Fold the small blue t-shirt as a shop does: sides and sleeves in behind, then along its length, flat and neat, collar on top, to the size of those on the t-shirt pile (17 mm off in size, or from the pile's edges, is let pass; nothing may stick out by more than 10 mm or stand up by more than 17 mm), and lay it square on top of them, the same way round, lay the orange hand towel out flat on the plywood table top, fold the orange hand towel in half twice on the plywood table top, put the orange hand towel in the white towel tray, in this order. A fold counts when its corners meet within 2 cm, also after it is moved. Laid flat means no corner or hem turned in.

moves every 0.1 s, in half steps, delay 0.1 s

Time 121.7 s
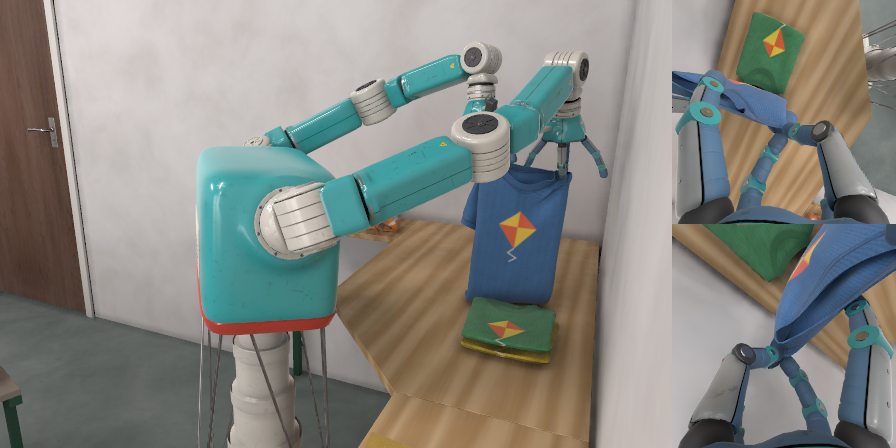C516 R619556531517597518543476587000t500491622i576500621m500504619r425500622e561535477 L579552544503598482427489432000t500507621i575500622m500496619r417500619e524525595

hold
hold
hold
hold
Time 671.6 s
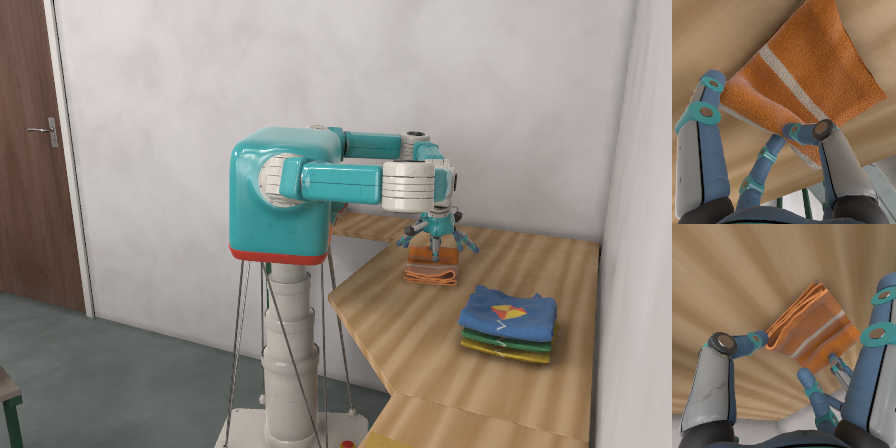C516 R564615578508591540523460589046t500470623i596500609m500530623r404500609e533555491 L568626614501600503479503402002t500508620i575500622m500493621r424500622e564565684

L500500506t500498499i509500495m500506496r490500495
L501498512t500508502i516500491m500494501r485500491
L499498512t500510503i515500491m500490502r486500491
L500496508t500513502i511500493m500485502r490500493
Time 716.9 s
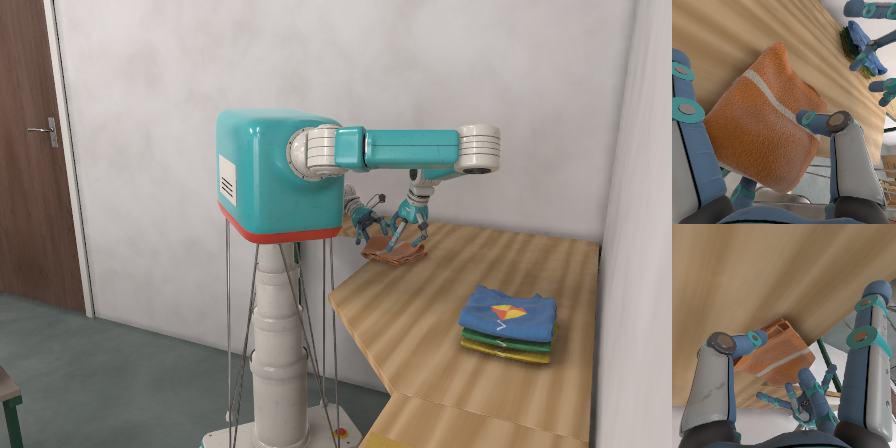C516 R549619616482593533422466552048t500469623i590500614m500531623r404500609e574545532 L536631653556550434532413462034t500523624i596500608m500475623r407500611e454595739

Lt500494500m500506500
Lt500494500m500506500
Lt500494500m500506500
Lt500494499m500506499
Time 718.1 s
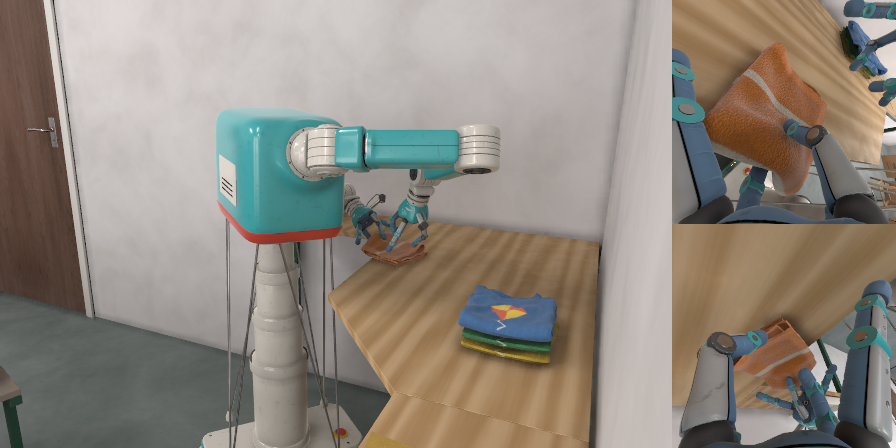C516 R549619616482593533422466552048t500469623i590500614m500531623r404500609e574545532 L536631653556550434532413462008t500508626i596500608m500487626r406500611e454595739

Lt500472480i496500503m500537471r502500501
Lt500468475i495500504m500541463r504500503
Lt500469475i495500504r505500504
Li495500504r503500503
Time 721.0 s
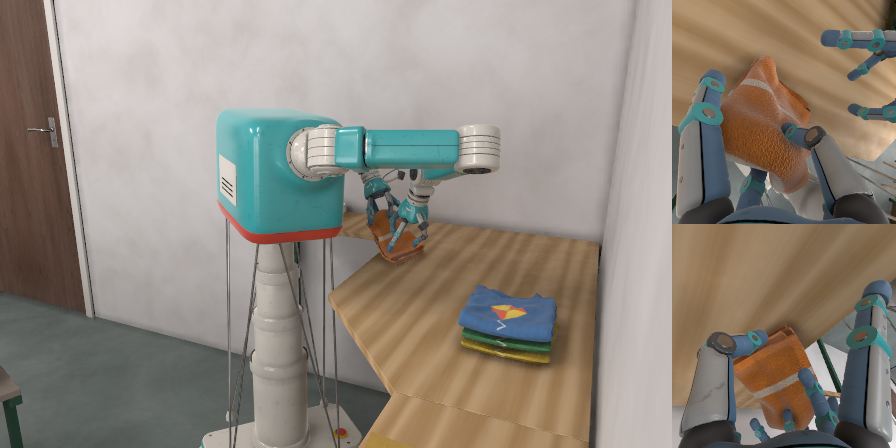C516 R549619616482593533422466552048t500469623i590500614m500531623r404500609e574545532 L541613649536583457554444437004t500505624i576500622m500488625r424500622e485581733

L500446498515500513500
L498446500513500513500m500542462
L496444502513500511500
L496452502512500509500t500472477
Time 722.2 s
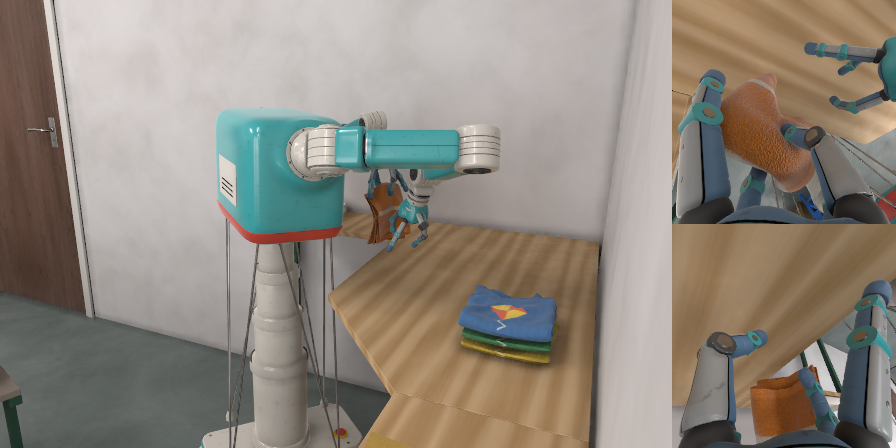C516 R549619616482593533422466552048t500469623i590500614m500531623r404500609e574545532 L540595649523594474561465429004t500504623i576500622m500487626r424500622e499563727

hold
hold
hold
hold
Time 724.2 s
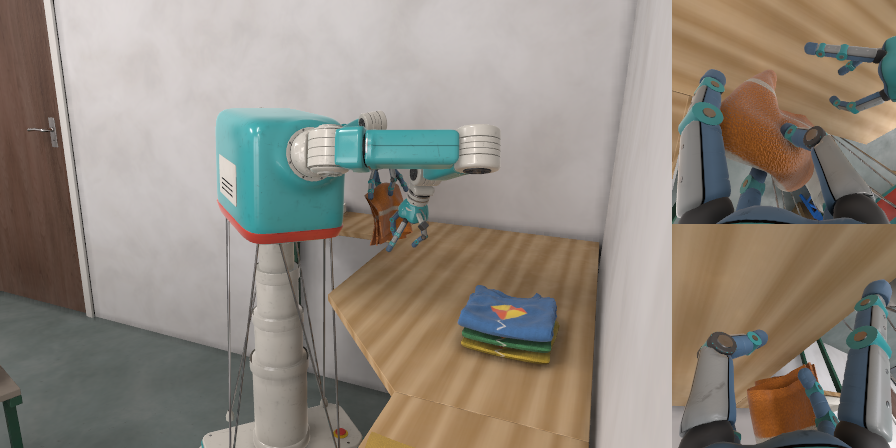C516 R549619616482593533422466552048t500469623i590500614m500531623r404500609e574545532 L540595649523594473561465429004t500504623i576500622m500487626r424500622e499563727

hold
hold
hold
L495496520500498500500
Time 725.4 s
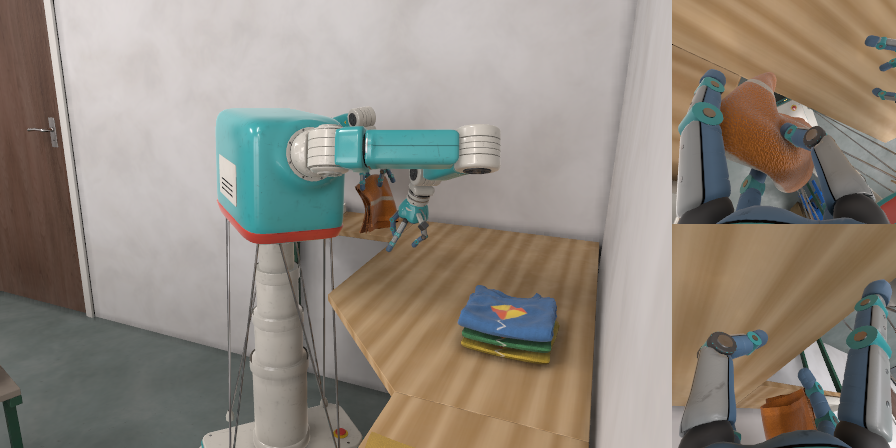C516 R549619616482593533422466552048t500469623i590500614m500531623r404500609e574545532 L533593676525594477568466435004t500504623i576500622m500487626r424500622e477561745

L474496577500490500500
L474496575500490500500
L474498573502490500500
L476498571502490502500
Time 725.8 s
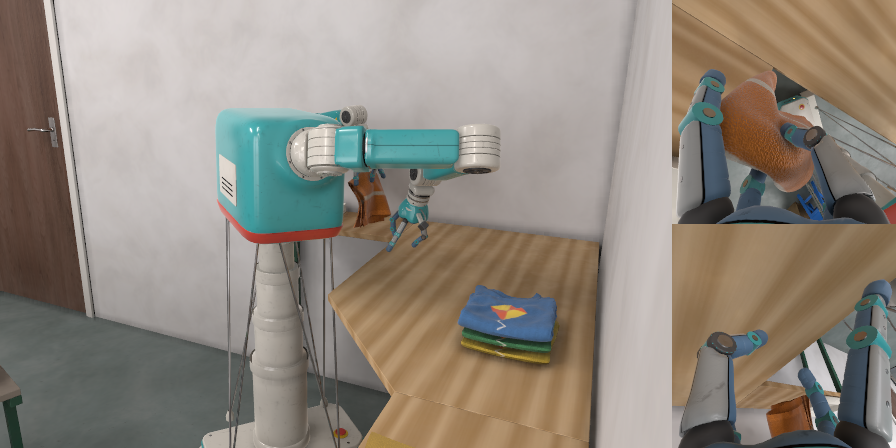C516 R549619616482593533422466552048t500469623i590500614m500531623r404500609e574545532 L528593693526594479573467441004t500504623i576500622m500487626r424500622e460556751

L476500569500490502500
L474502567500490500500
L472502567500490500500
L472504563500492500500
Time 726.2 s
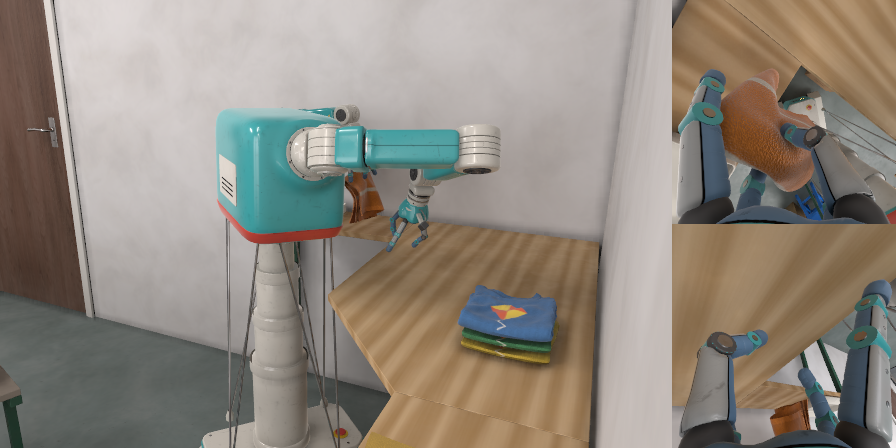C516 R549619616482593533422466552048t500469623i590500614m500531623r404500609e574545532 L523594709527594481578467446004t500504623i576500622m500487626r424500622e446552754

L475506561500492500500
L475508561500490500500
L473508559500490500500
L473510557500492500500
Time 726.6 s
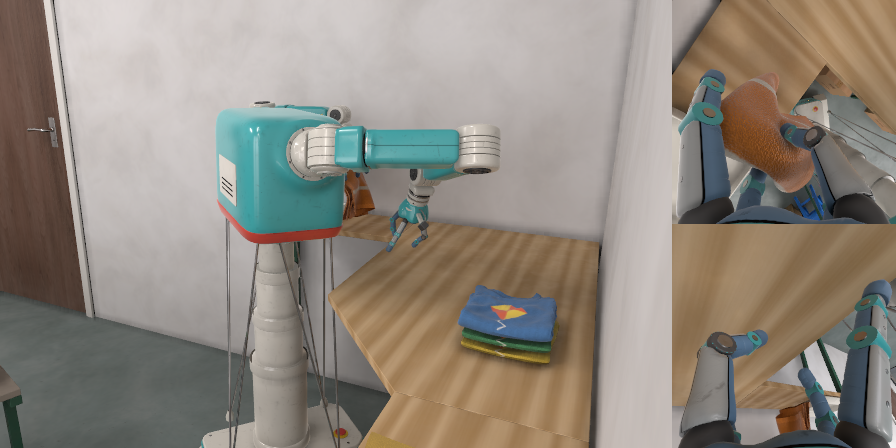C516 R549619616482593533422466552048t500469623i590500614m500531623r404500609e574545532 L518596722528594483581467451004t500504623i576500622m500487626r424500622e433546753

L473512553500492500500
L473514553502492500500
L473512549502492500500
L478510539500494500500
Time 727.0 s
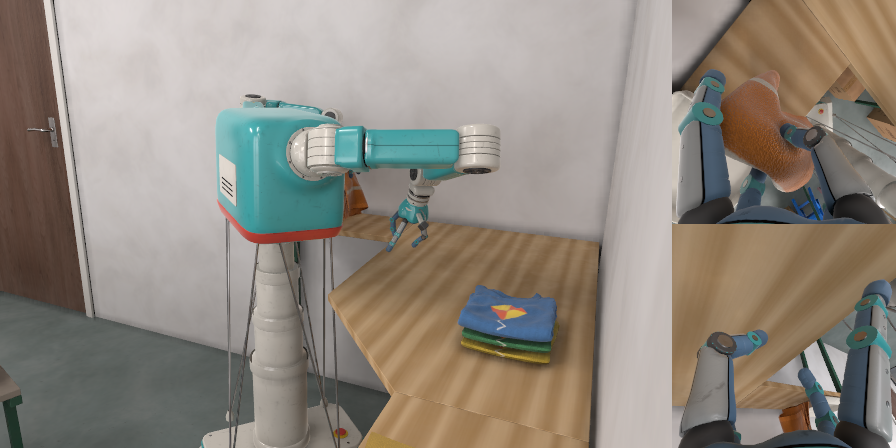C516 R549619616482593533422466552048t500469623i590500614m500531623r404500609e574545532 L512599736529594485584467457003t500504623i576500622m500487626r424500622e424539751

L483506525500496500500
L491502514
L496498504500498500500
L498498500
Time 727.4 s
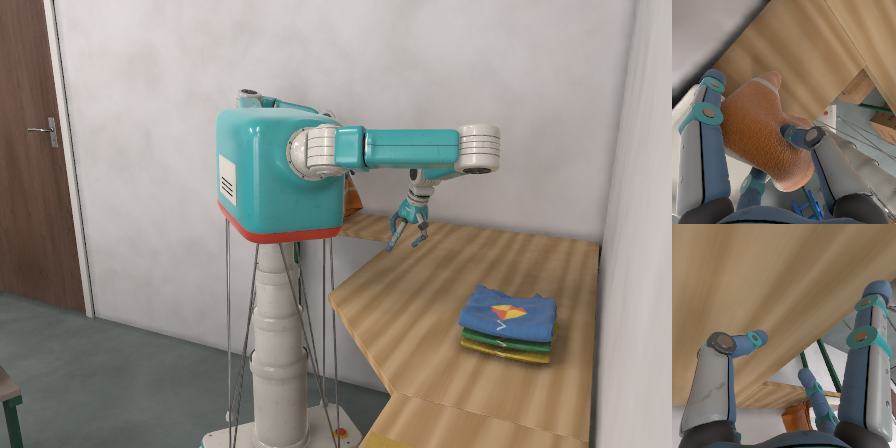C516 R549619616482593533422466552048t500469623i590500614m500531623r404500609e574545532 L509601741530594486585467459003t500504623i576500622m500487626r424500622e422537750

hold
hold
hold
hold
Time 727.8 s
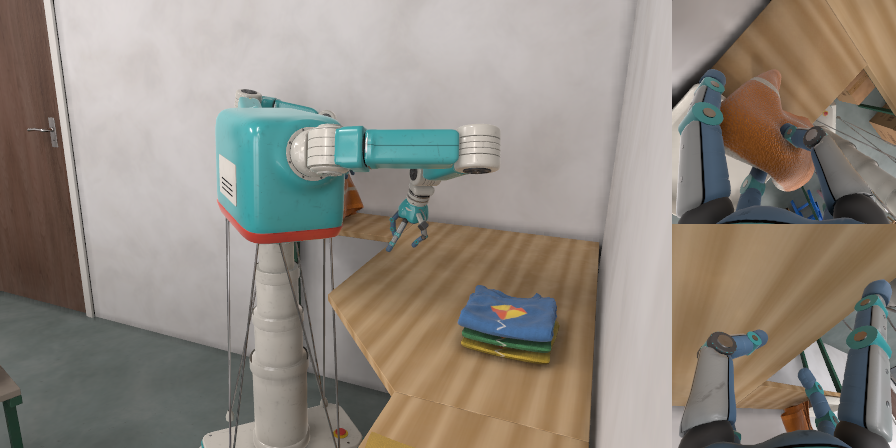C516 R549619616482593533422466552048t500469623i590500614m500531623r404500609e574545532 L509601741530594486585467460003t500504623i576500622m500487626r424500622e422537750

hold
hold
hold
hold
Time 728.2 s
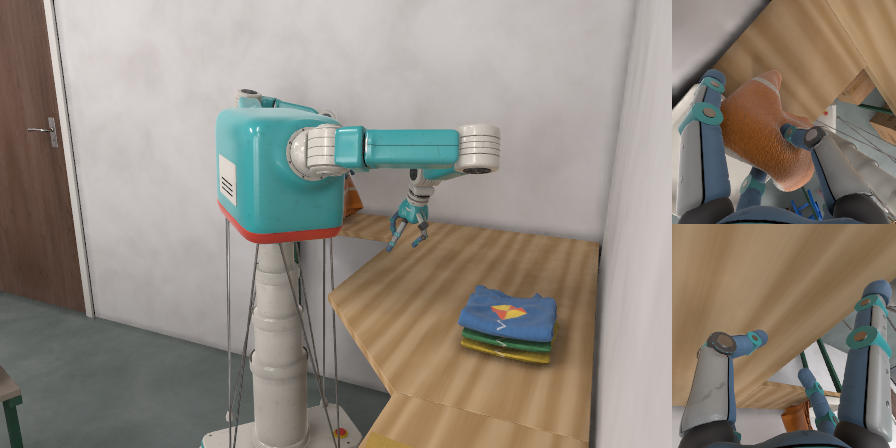C516 R549619616482593533422466552048t500469623i590500614m500531623r404500609e574545532 L509601741530594486585467460003t500504623i576500622m500487626r424500622e422537750

hold
hold
hold
L492502506
L483506515498500498500
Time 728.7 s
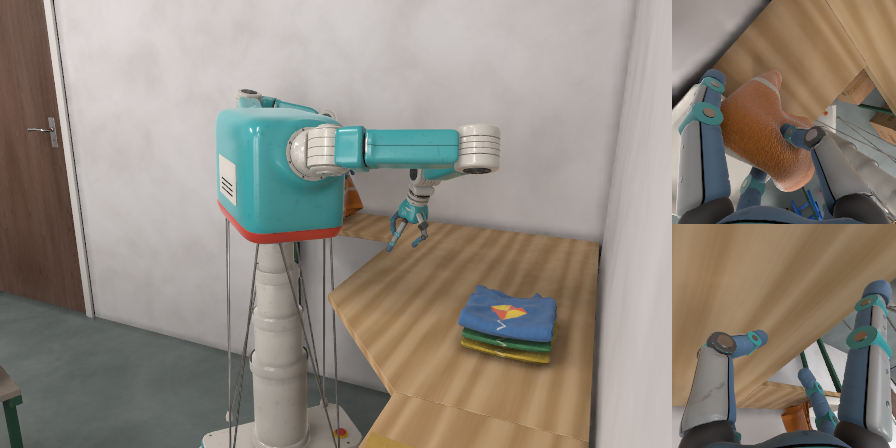C516 R549619616482593533422466552048t500469623i590500614m500531623r404500609e574545532 L509601741530594486585467460003t500504623i576500622m500487626r424500622e421536750

L471512522496500496500
L460518528496500492500
L452520529497500490500
L448520527495502488500
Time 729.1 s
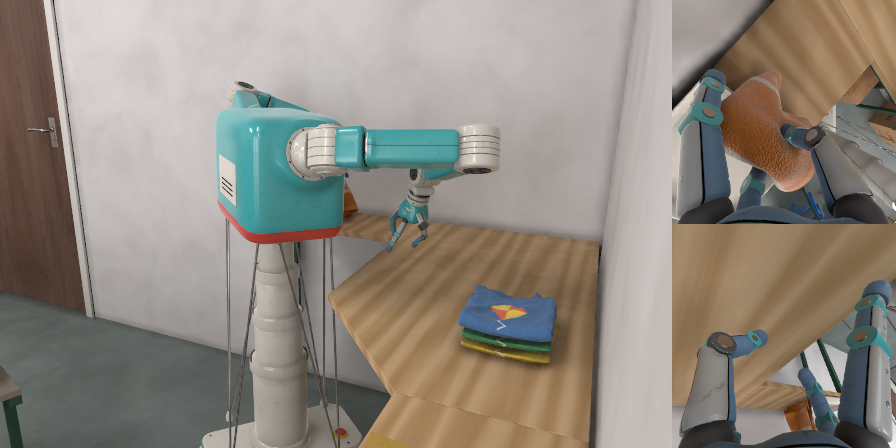C516 R549619616482593533422466552048t500469623i590500614m500531623r404500609e574545532 L501605747534592483584462461003t500504623i576500622m500487626r424500622e416527746

L444522527493502486500
L438526527491500483500
L438526527491500483500
L444526527493500484500
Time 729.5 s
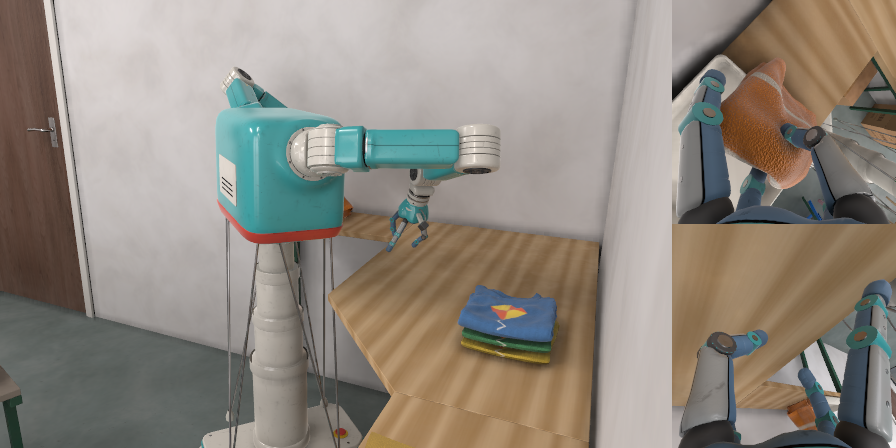C516 R549619616482593533422466552048t500469623i590500614m500531623r404500609e574545532 L489611753545587478579450463003t500504623i576500622m500487626r424500622e414518741

L446528525493500484500
L449528523493500484500
L453526521495502486500
L453526519495502488500
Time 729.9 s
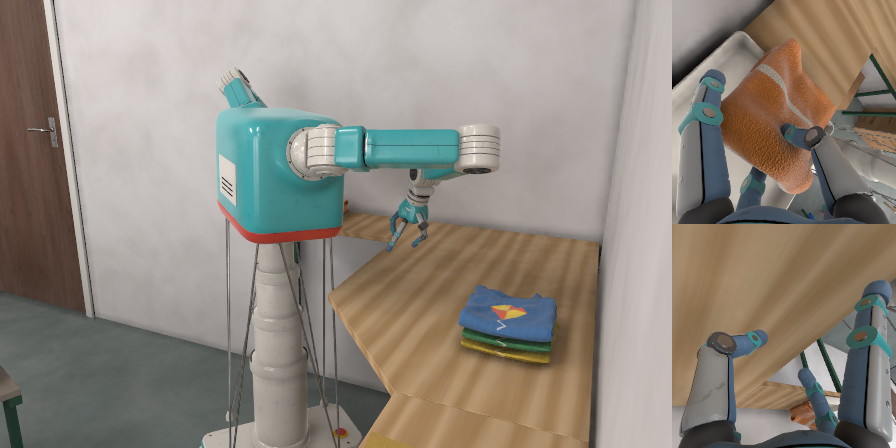C516 R549619616482593533422466552048t500469623i590500614m500531623r404500609e574545532 L479617758553581475573441466003t500504623i576500622m500488626r424500622e412519741

L457526518495500490500
L459524518496500492500
L463522516498500494500
L467520514
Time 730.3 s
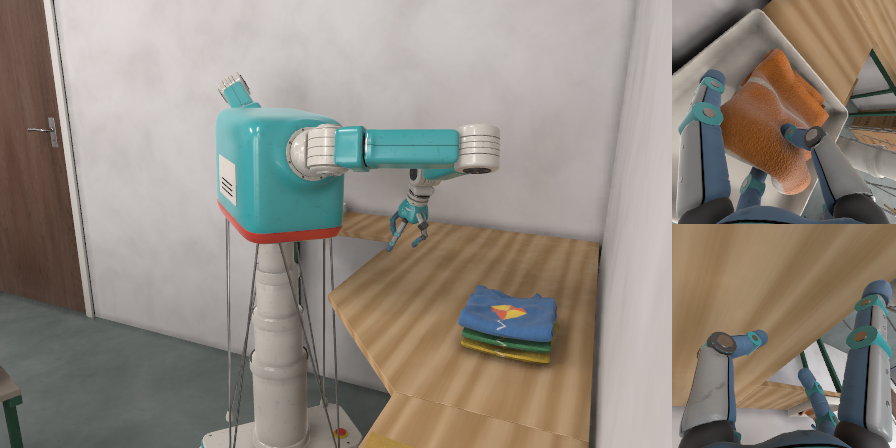C516 R549619616482593533422466552048t500469623i590500614m500531623r404500609e574545532 L469623762559576472569435468003t500504623i576500622m500488625r424500622e411524743

L473516511
L477514509
L482512507
L488512505498500498500
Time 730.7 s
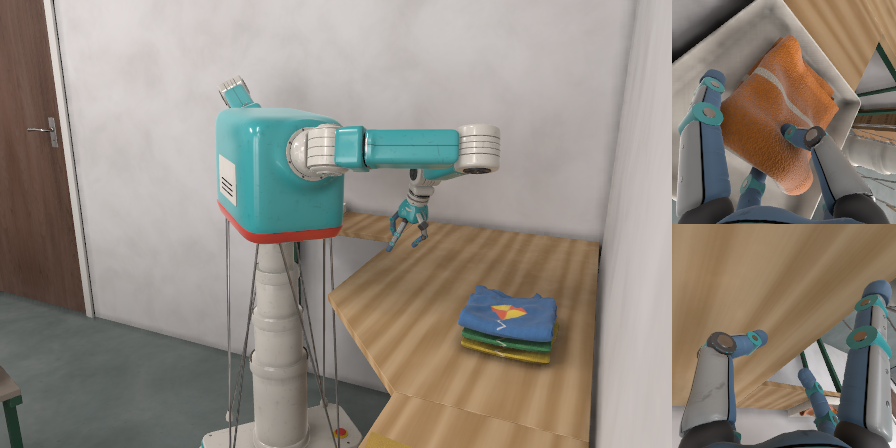C516 R549619616482593533422466552048t500469623i590500614m500531623r404500609e574545532 L465627764559576472569435468003t500504623i576500622m500488625r424500622e411526744

L492508504
L496504502
hold
hold
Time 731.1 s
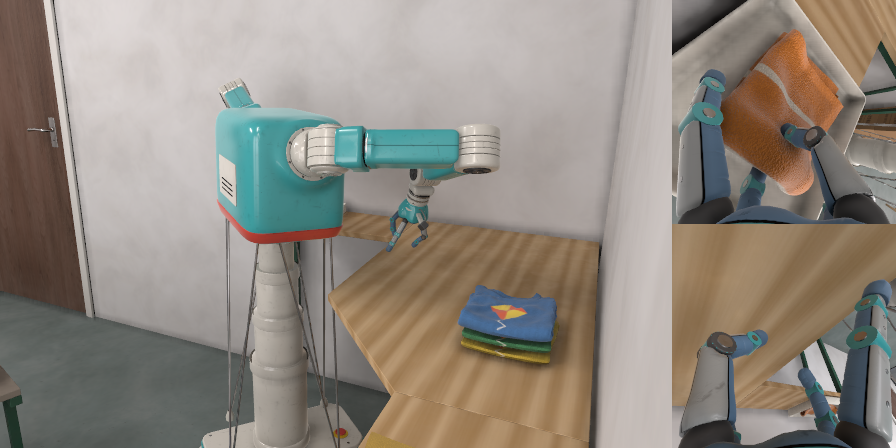C516 R549619616482593533422466552048t500469623i590500614m500531623r404500609e574545532 L464629765560575472568434468003t500504623i576500622m500488625r424500622e412528745

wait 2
L498502500498504494500t500473478m500541463
L498504500495506488500t500480485i505500497m500535474r495500497
L502502498496504496500t500497495i514500492m500515490r487500493
L504498496502502506500t500504499i515500491m500504497r484500491
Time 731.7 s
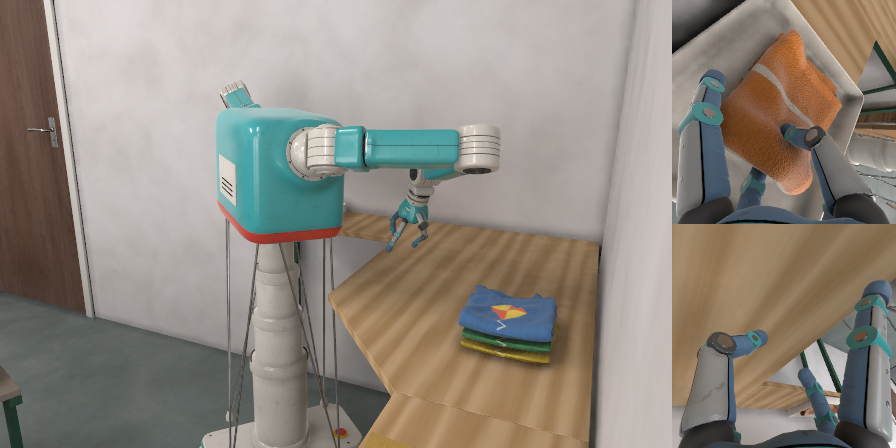C516 R549619616482593533422466552048t500469623i590500614m500531623r404500609e574545532 L463629765562572469564430468003t500504623i576500622m500488625r424500622e412530745

L506494494506502508500t500512500m500495498r486500491
L506492496506502508500t500507501i510500492m500500498r491500493
L504494496507504514500t500513500m500493498r494500495
L504496494511506521500t500506500m500496498
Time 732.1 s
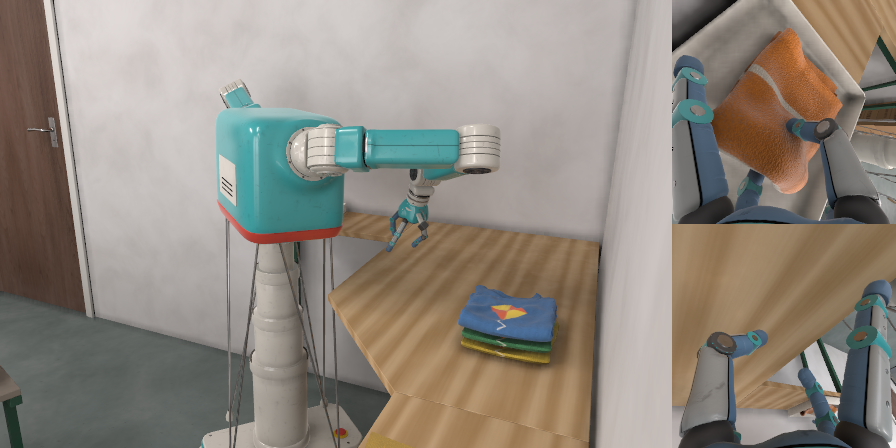C516 R549619616482593533422466552048t500469623i590500614m500531623r404500609e574545532 L465629764557577470568436465016t500515623i593500612m500486623r407500611e412528745

L506498494513506523500t500506500m500491499r497500497
L506498494511504521500m500495500
L504498494509504517500t500503500m500495501r499500499
L504498496511504517500t500505500m500496501r498500498
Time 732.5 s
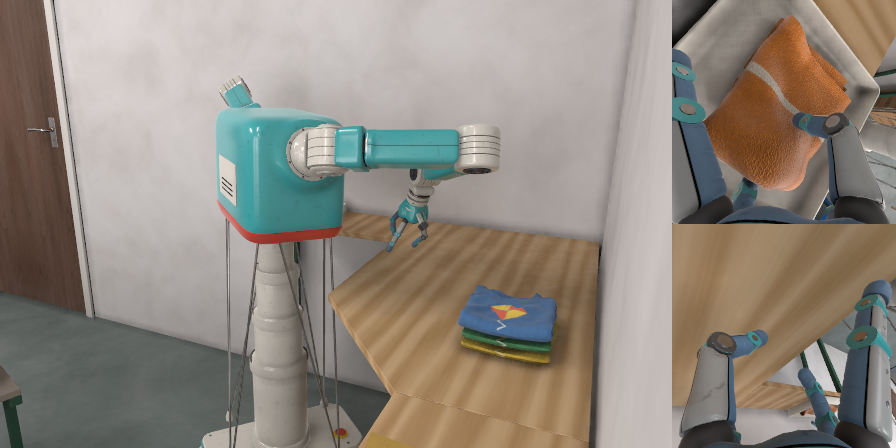C516 R549619616482593533422466552048t500469623i590500614m500531623r404500609e574545532 L466629763543587475575450457030t500522623i596500609m500478622r406500610e412525744

L506500494515504523500t500505500m500496501
L508500492516506529500m500496500
L509502490518506529500t500505500m500495500
L506504492518504527500t500503500
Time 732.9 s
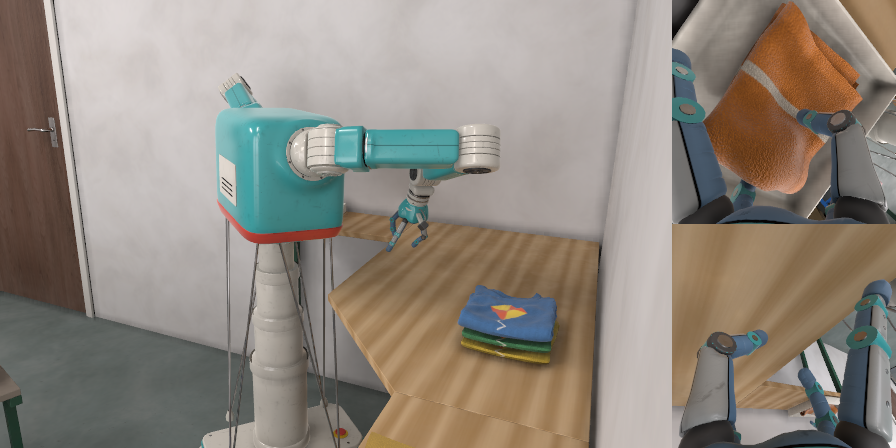C516 R549619616482593533422466552048t500469623i590500614m500531623r404500609e574545532 L467630762526595483580469449040t500527623i596500608m500474623r406500610e413525744

L504504492516502527500t500506500m500494500
L506504494517500525500t500503500m500496500
L506506496517500523500t500506500m500494500
L504506496515500523500t500503500m500497500
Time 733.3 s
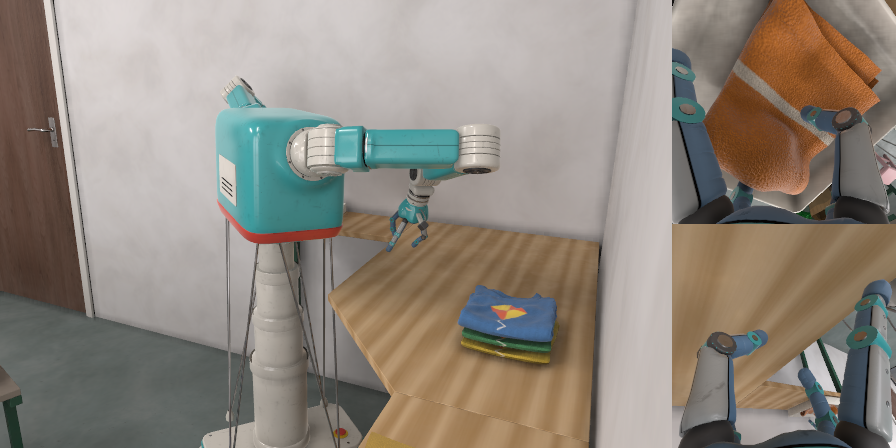C516 R549619616482593533422466552048t500469623i590500614m500531623r404500609e574545532 L468631760509599493583489445050t500532623i596500608m500469623r406500610e414527745

L502508496515498523500t500507500m500493500
L502508496515498521500
L500504498509498513500
hold
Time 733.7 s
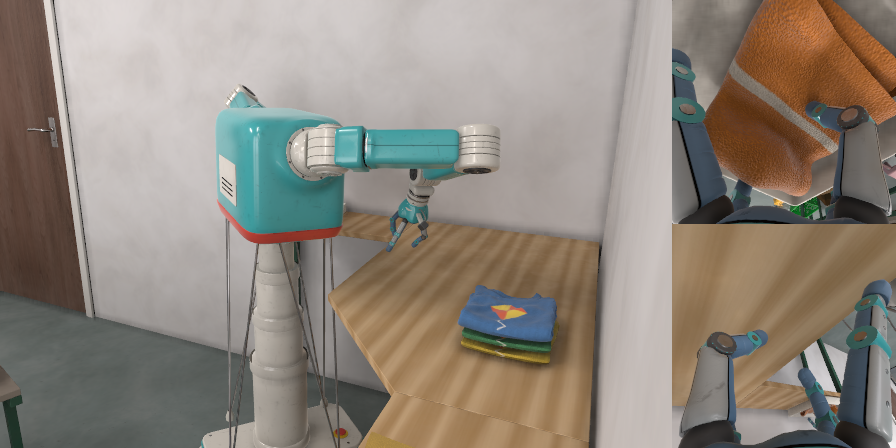C516 R549619616482593533422466552048t500469623i590500614m500531623r404500609e574545532 L469633760492600504584509446062t500538623i596500608m500463623r406500610e417534748

hold
hold
hold
L496498500500500498500t500503500m500497500
L494498502500498498500t500504500m500496500
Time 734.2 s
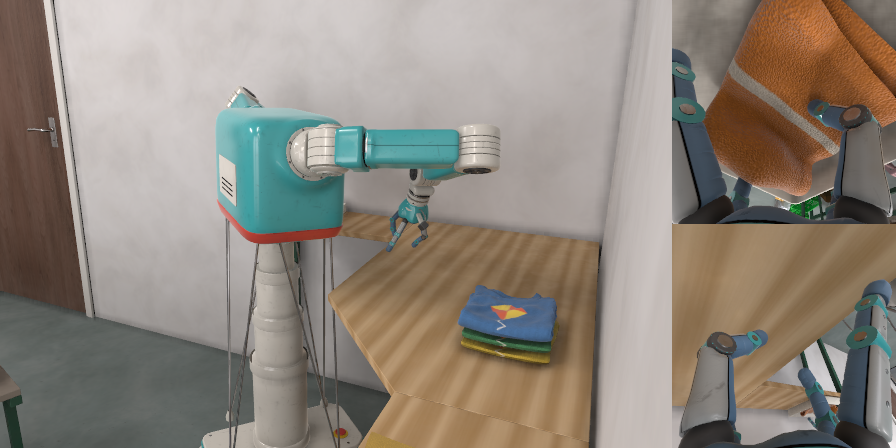C516 R549619616482593533422466552048t500469623i590500614m500531623r404500609e574545532 L469634760491599506584511446066t500539623i596500608m500461623r405500610e417535748

L494498502498498498500t500505500m500495500
L494498504498498498500
L492498504498498498500t500505500m500495500
L492498502
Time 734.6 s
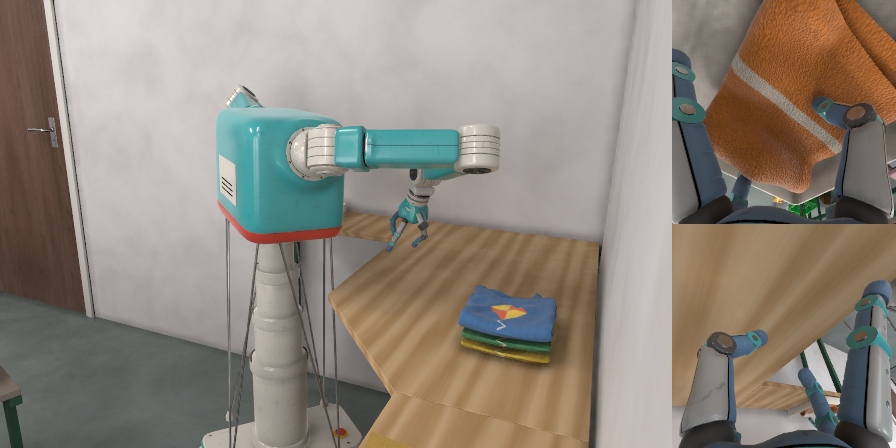C516 R549619616482593533422466552048t500469623i590500614m500531623r404500609e574545532 L468634761492600505585509447075t500544623i596500608m500456623r405500610e416534748

L494498502500498498500t500505500m500494500
L494498502m500496500
L494498502498498498500t500506500m500494500
L494498502t500504500
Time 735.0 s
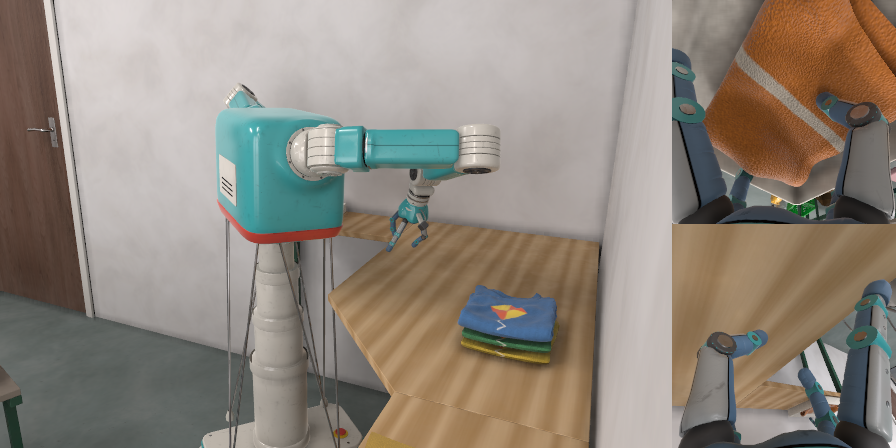C516 R549619616482593533422466552048t500469623i590500614m500531623r404500609e574545532 L466634761493600504585508449086t500549623i596500608m500451623r405500610e416533747

L492498504t500506500m500494500
L492498504t500503500m500496500
L492498502500498498500t500505500m500495500
L494498502t500503500
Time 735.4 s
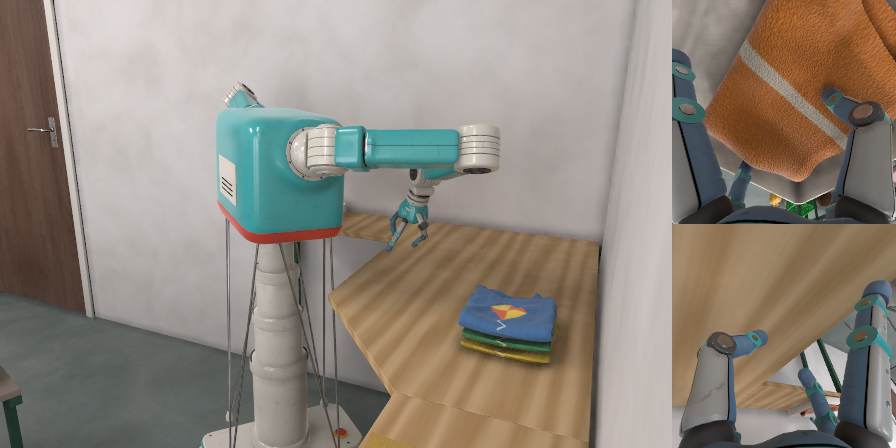C516 R549619616482593533422466552048t500469623i590500614m500531623r404500609e574545532 L465634762494600503586507449097t500555623i596500608m500445624r405500610e415532747

L494498502t500506500m500494500
L494498502498500500500t500503500m500497500
L492498502498498498500t500506500m500494500
L494496502
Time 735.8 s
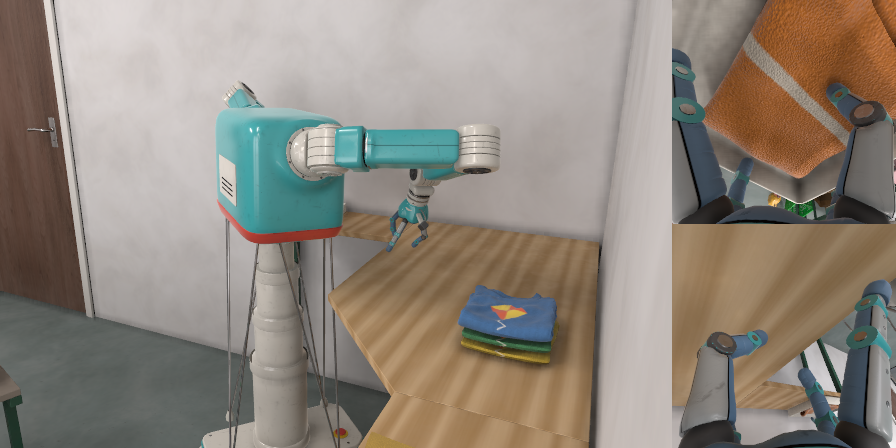C516 R549619616482593533422466552048t500469623i590500614m500531623r404500609e574545532 L464634762495600502586505450107t500560624i596500608m500440624r405500610e415531747

L496496502
hold
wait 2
L500492500t500497500m500503500r499500499
L500484500t500493501i499500501m500507501
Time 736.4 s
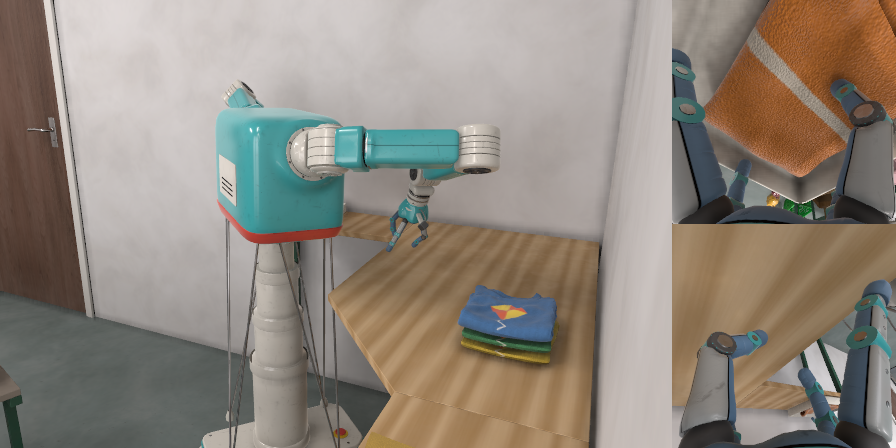C516 R549619616482593533422466552048t500469623i590500614m500531623r404500609e574545532 L463634763496600502587505450115t500565623i596500608m500436624r405500610e415530746

L500474500t500496500i501500500m500502500
L498468498t500497499m500503499
L498470498t500499499m500502499
L500478500t500498499m500503499
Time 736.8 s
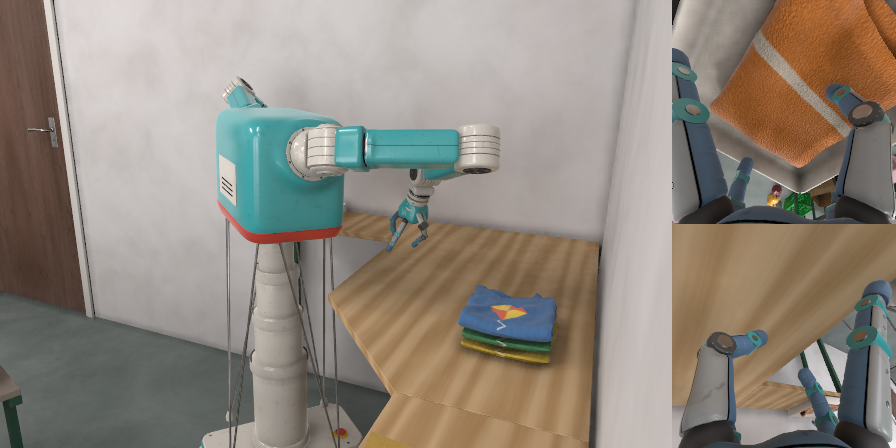C516 R549619616482593533422466552048t500469623i590500614m500531623r404500609e574545532 L463629763496600502587505450106t500559624i597500608m500440624r405500610e414526745

L500486500t500497500m500504500
Lt500496500i501500499m500505500
L502496496500498500500m500505500
L504498496502496500500t500493500m500505500
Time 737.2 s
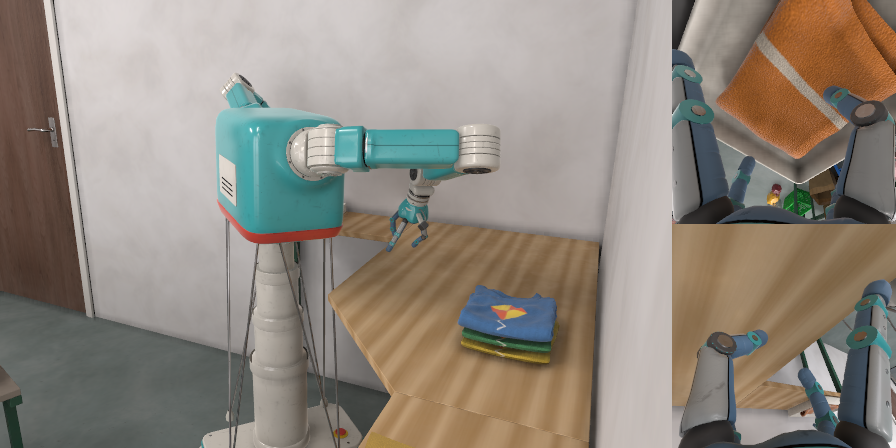C516 R549619616482593533422466552048t500469623i590500614m500531623r404500609e574545532 L463626762496600502587505451097t500555623i595500610m500446623r405500610e414524744

L506498494502494500500t500492500m500505500
L507498490502494500500t500494500m500505500
L509498488502492500500t500494500m500505500
L513498489502490498500t500497500m500505500
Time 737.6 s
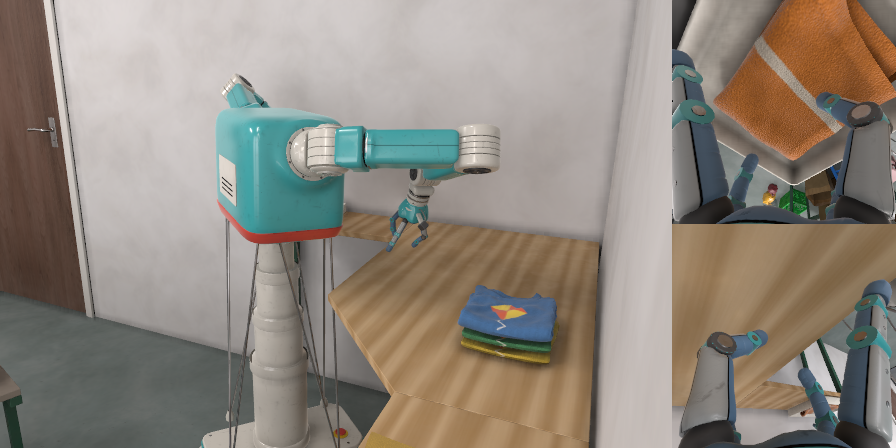C516 R549619616482593533422466552048t500469623i590500614m500531623r404500609e574545532 L465626761495600504589506454084t500548623i595500610m500451623r405500610e414525745

L515498489502490498500t500495500m500505500
L515498487504488500500m500505500
L517498483504486500500t500495500m500505500
L519498483504486498500t500495500m500505500
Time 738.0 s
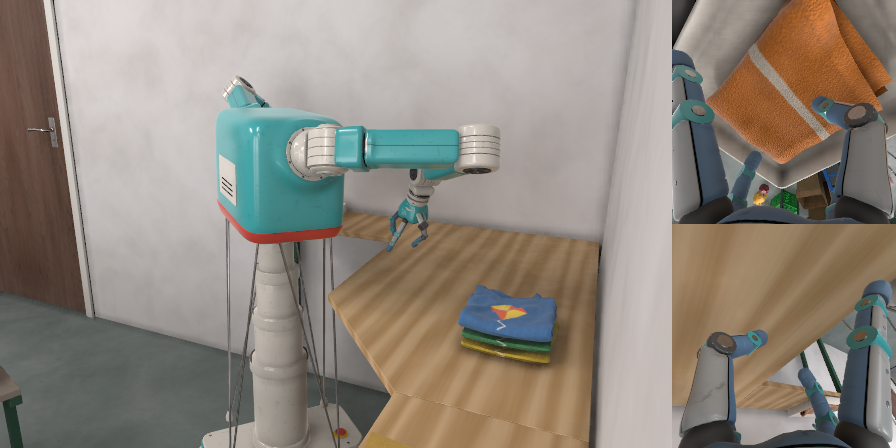C516 R549619616482593533422466552048t500469623i590500614m500531623r404500609e574545532 L468626759495600505592506461074t500543623i595500610m500456623r405500610e415527745

L519498481504484500500t500495500m500505500
L521498479504482500500t500495500m500505500
L523498477506482498500t500495500m500505500
L523498477506482498500t500495500m500505500
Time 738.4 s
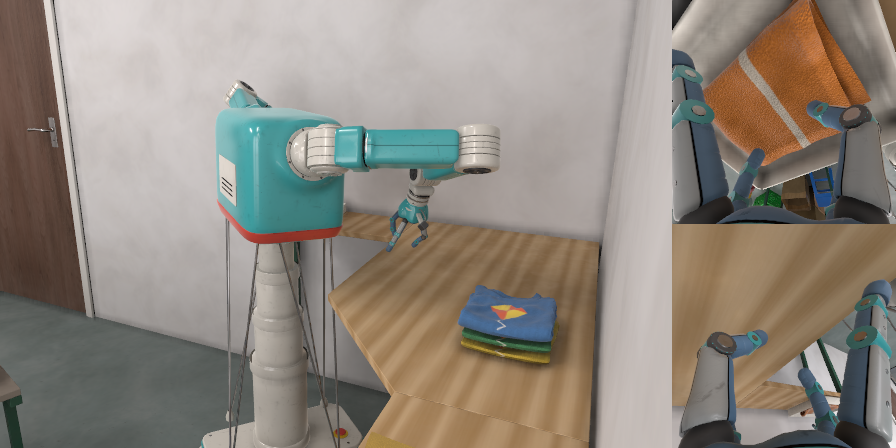C516 R549619616482593533422466552048t500469623i590500614m500531623r404500609e574545532 L472626755495600507596507473063t500538623i595500610m500461623r405500610e416530747

L525500475504480500500t500495500m500505500
L527500476504478500500t500495500m500505500
L530498474506478498500t500495500m500505500
L528498474508478498500t500495500m500505500e521526511
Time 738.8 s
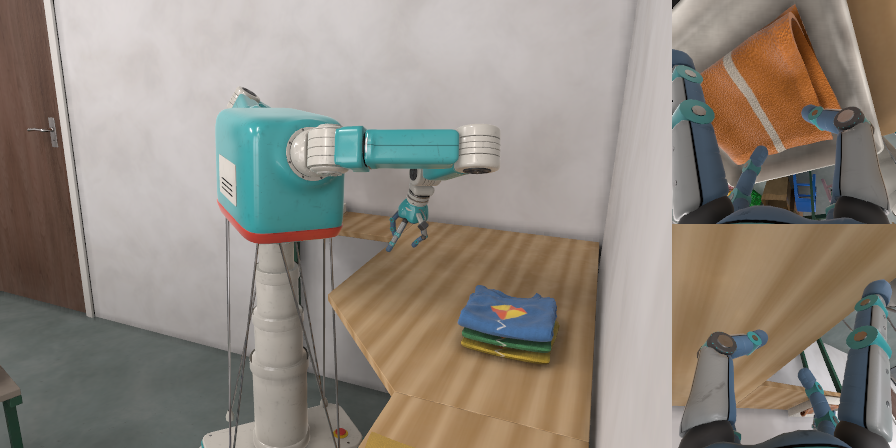C516 R549619616482593533422466552048t500469623i590500614m500531623r404500609e574545532 L479627749493599511599508490050t500531623i595500610m500467623r405500610e420538750

L521500477506482500500t500495500m500505500
L517498483504486500500m500505500
L509498490t500495499i501500499m500508498r499500499
Lt500490496i498500501m500516494r501500501
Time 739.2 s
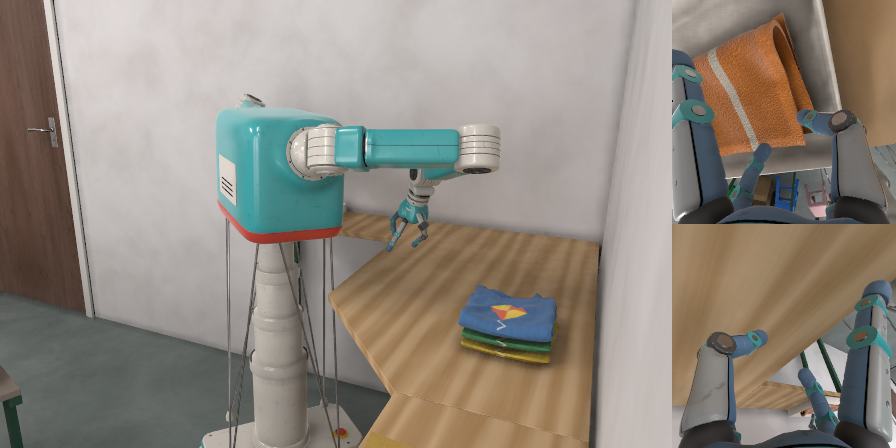C516 R549619616482593533422466552048t500469623i590500614m500531623r404500609e574544532 L483627745492599514600508502039t500525623i595500610m500473623r405500610e423542751

Lt500498499i501500499m500503499r498500498
Lt500503502i503500497m500497502
L500498500500498500500i502500498
L500500502498492500500i503500497
